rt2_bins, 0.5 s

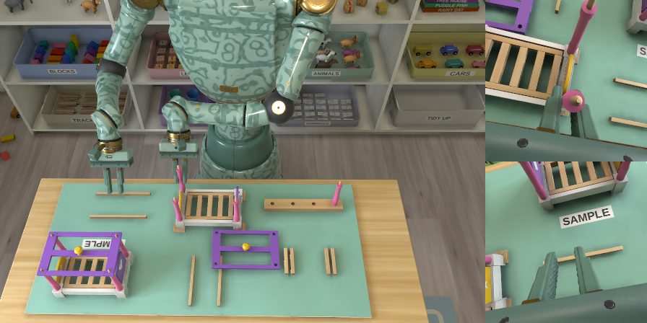R 510 -280 149, 57 9 -82, 14 -99 -1, 23. L 430 -105 125, 55 7 -83, 13 -99 1, 13. Base. Camera 1188 224 1273, -59 -11 -80, -15 99 -2

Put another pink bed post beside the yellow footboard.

0 128 128 128 128 128 128 203 128 127 118 128 128 128 254 128 128 128
